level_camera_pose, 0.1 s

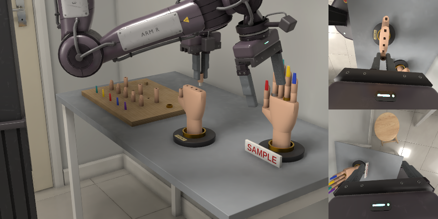R 214 323 1007, 24 97 0, -65 16 -74, 110. L 96 383 1357, 0 100 0, 85 0 53, 16. Base. Camera 1346, -1 34 94, 100 2 0
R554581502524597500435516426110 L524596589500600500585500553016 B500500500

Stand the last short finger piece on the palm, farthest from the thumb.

R553580502 L524596589500600500585500553000
